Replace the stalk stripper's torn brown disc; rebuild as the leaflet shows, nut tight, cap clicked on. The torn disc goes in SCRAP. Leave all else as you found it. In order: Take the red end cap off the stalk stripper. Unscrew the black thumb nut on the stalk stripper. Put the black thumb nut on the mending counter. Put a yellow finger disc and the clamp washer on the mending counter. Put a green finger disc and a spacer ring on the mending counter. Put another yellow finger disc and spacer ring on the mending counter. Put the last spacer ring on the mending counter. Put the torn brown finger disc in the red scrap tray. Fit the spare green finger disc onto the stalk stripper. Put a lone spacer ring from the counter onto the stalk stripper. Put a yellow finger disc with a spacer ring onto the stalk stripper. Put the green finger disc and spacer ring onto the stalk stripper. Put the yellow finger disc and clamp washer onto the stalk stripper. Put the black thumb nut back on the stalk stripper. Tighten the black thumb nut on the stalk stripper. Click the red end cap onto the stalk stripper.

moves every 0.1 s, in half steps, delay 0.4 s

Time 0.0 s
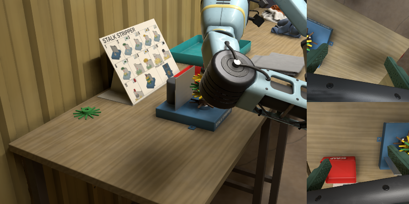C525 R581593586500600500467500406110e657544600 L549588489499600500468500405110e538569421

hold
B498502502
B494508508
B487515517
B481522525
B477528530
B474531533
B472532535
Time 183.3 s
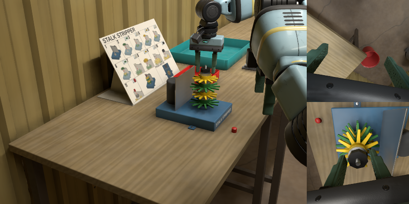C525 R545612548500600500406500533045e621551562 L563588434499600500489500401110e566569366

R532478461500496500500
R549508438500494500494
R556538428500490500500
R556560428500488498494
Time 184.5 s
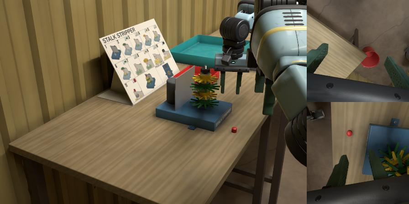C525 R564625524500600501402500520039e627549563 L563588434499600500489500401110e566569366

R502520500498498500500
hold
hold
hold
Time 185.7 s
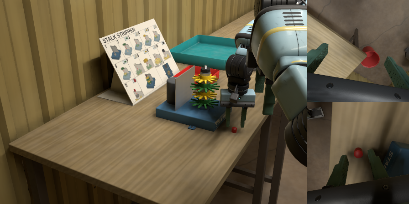C525 R568653519500600500401500512039e618557563 L563588434499600500489500401110e566569366

hold
R500502500500500500462
hold
hold
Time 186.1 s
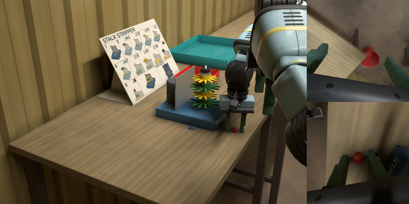C525 R568657519500600500401500512038e615559563 L563588434499600500489500401110e566569366

hold
hold
hold
hold
hold
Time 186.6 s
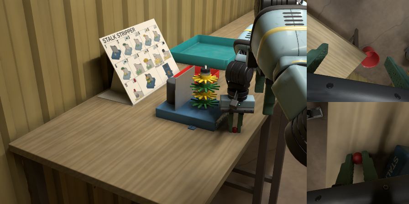C525 R568657519500600500401500512017e615559563 L563588434499600500489500401110e566569366

R498488500
R499472502
R495446505
R494424508
R485408516
R481402523
R475402531
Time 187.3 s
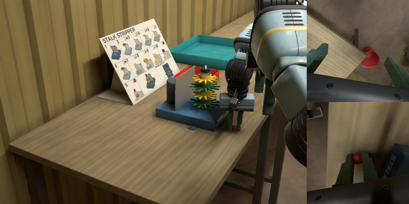C525 R568655519500600500401500512017e617558563 L562588434499600500489500401110e566569366

R470404536
R465408542e512488497
R462412547e503490495
R458420554
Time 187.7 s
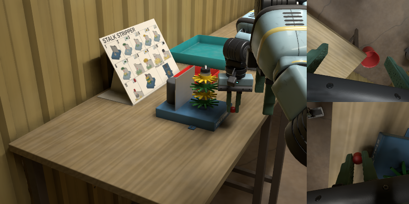C525 R565636522500600500401500512017e624553564 L563588434499600500489500401110e566569366

R453426559
R451440560502500500500
R453456559
R464478546
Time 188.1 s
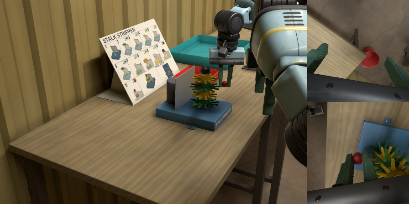C525 R558616531500600499401500512017e628550564 L563588434499600500489500401110e566569366

R476496529
R489504513
hold
hold
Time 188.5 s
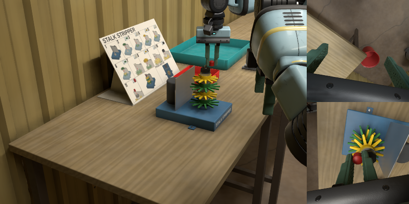C525 R548602544500600500401500512017e623548561 L562588434499600500489500401110e566569366

hold
R500508500
R500518502
R500522502
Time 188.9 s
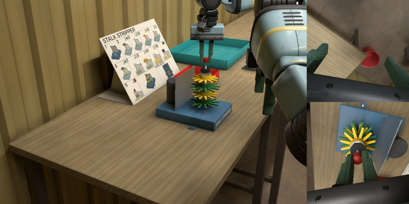C525 R545602547500600500401500512017e621549560 L562588434499600500489500401110e566569366

R500520500
R500520498
R500520500
R500518498
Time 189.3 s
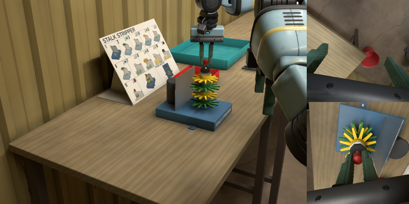C525 R545604548500600500401500512017e621549560 L563588434499600500489500401110e566569366

R500522498
hold
hold
R500516498
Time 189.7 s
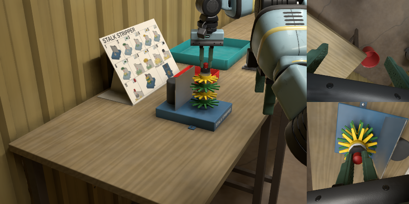C525 R545607548500600500401499512017e621550561 L563588434499600500489500401110e566569366

R500510498
R500508498
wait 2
R500502498
R500496498
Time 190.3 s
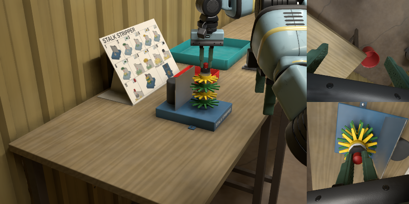C525 R545607548500600500401500512017e621550561 L563588434499600500489500401110e566569365

hold
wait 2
R500496498500500500521
hold
hold
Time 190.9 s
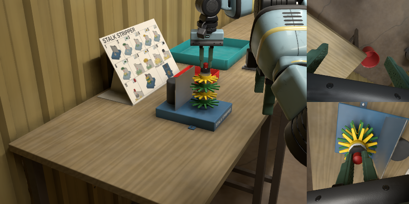C525 R545607548500600500401500512017e621550561 L562588434499600500489500401110e566569366

hold
hold
hold
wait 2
R500494500
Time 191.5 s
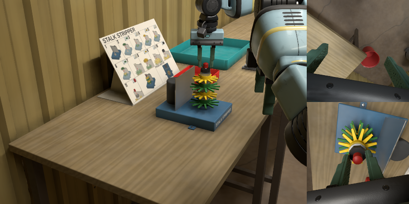C525 R545606547500600500401500512036e621550561 L563588434499600500489500401110e566569366

R500480500
R509470496500500500503
R524468490
R547468480500500500522
R571470470
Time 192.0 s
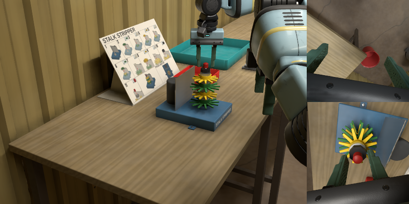C525 R545606548500600500401500512038e621550561 L562588434499600500489500401110e566569366

R588474464500500500525
R595476460
R593480460e564508527
R586486464
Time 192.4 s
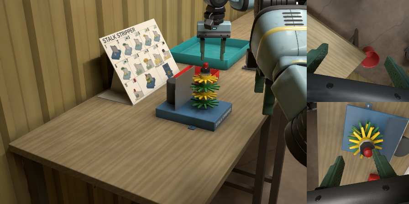C525 R552599545500600500401500512062e626547561 L562588434500600500489500401110e566569365

R566496473
R541508482498500499500
R518512491
R505508497
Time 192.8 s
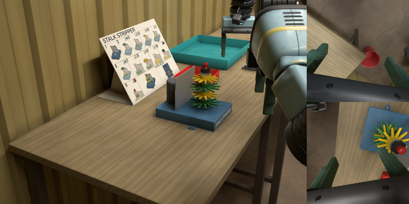C525 R572594537499600501401499512080e641547567 L563588434499600500489500401110e566569366

hold
hold
hold
hold
